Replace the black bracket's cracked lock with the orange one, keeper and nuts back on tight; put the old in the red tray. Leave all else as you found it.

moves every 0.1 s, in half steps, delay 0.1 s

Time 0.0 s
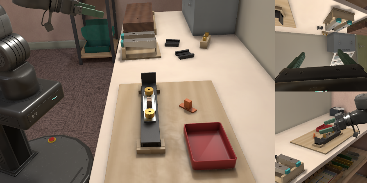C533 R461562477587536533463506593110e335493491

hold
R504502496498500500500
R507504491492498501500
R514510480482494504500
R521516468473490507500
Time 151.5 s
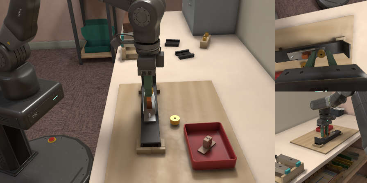C533 R500606412500600500506500600035e429507456

R498498500500400500500
R498496500500392500500
R498496500500390500500
R498498500500390500500
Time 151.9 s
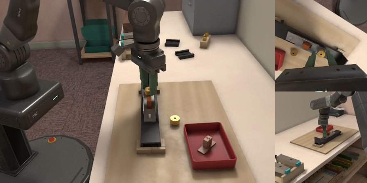C533 R500605412500600500432500573035e429507456

R498498500500390500500
R500498502500390500500
R500498502500392500500
R498500500500392500500
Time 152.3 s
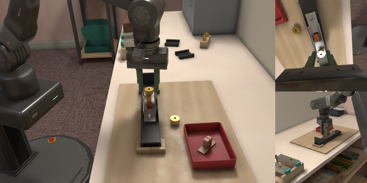C533 R501605412500600500400500498035e429507456

R498500500500390500500
R498498500500390500500
R498498500500390500500
R498498500500390500500
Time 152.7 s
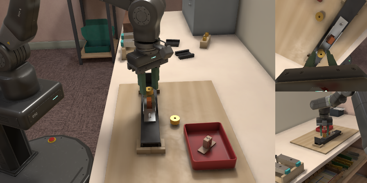C533 R501605412500600500427500432035e429507456

R498498502500390500500
R498498502500390500500
R498498500500390500500
R498500500500392500500
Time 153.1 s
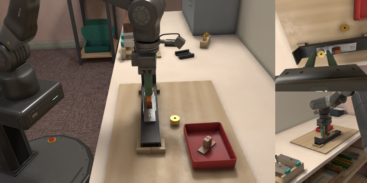C533 R501605412500600500502500400035e429507456

R498500500500392500500
R498498500500390500500
R498498500500390500500
R500500500500390500500
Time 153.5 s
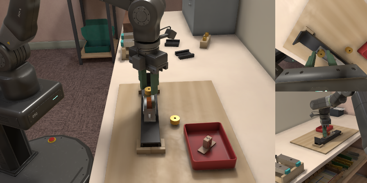C533 R500605412500600500575500434035e429507456

R500500502500390500500
R498500502500390498500
R498500500500394498500
R498500500500410500500
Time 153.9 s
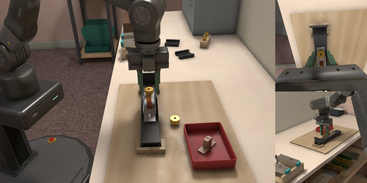C533 R501605412500600500598500521035e429507456

R498500500500432500500
R498500500500462500500
hold
hold
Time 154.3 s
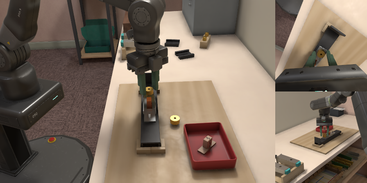C533 R501606412500600500581500559035e429508456

hold
R498498502500500500485
hold
hold
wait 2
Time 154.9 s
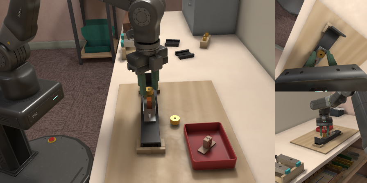C533 R501606412500600500580500560035e429508456

hold
hold
R498498500500500500494
R498498500500514500500
R498498500500540500500
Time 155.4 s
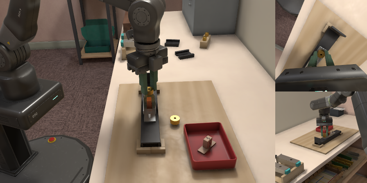C533 R500606412500600500581500559024e429508456

R498498500500568500500
R500498500500592500500
R500498500500606500500
R500498500500610500500
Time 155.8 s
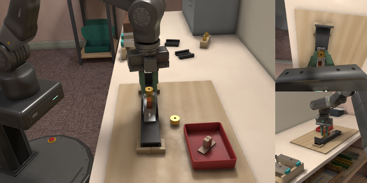C533 R501606412500600500600500505024e429508456

R500498500500608500500
R498498500500608500500
R498498500500610500500
R498498500500610500500
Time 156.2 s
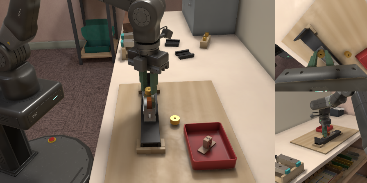C533 R501606412500600500563500423024e429508456

R498498500500610500500
R498498500500610500500
R498498500500610500500
R498498500500610500500
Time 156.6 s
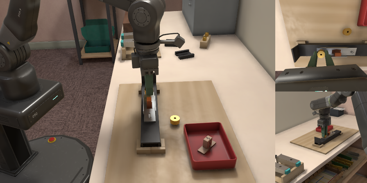C533 R501606412500600500485500401024e429508456

R498498500500610500500
R498498500500610500500
R498498500500610500500
R498498500500610500500
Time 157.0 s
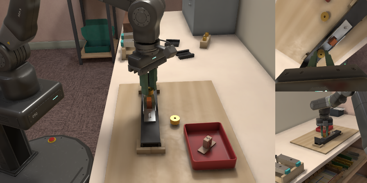C533 R501606412500600500423500437024e429507456

R498498500500608500500
R498498500500608500500
R500498500500610500500
R500498500500610500500
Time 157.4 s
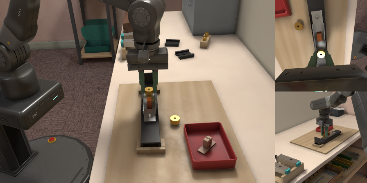C533 R501606412500600500403500525024e429508456

R498498500500610500500
R498498500500610500500
R498498500500610500500
R500498500500610500500
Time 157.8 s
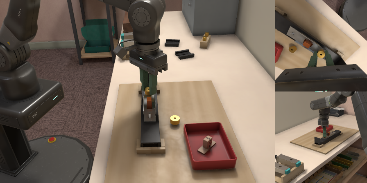C533 R500606412500600500445500583024e429508456

R500498500500600500500
R500498500500580500500
R498498500500552500500
R498498500500524500500
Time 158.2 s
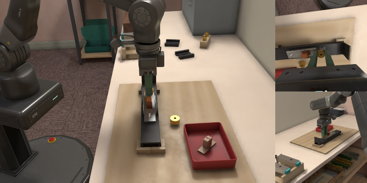C533 R501606412500600500509500600024e429508456

hold
hold
R500498500500498500511
hold
hold
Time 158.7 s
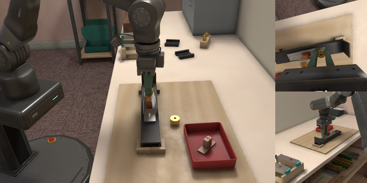C533 R501606412500600500514500599024e429508456

hold
R498500502500496500500
R498498502500474500500
R498496500500446500500
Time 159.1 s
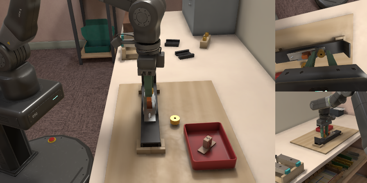C533 R501606412500600500511500599035e429508456

R498496500500420500500
R498496500500400500500
R498496500500392500500
R498498500500390500500
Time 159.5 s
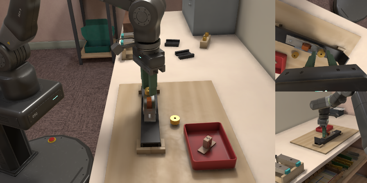C533 R501605412500600500448500586035e429508456

R498498502500390500500
R498498502500390500500
R498498500500390500500
R498498500500390500500
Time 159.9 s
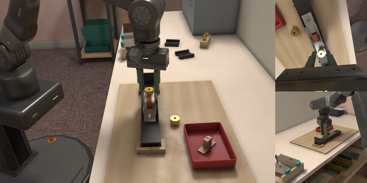C533 R501605412500600500402500519035e429507456

R498498500500392500500
R498498500500392500500
R498500500500390502500
R498498502500390502500
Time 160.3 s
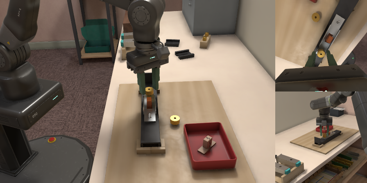C533 R501605412500600500427500432035e429507456

R498498502500390500500
R498498500500390500500
R498498500500390500500
R500498500500390500500
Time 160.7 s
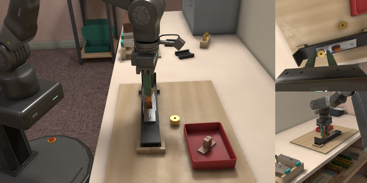C533 R501605412500600500491500400035e429507456

R498498500500390500500
R498500500500390500500
R498500500500392500500
R498500500500392500500
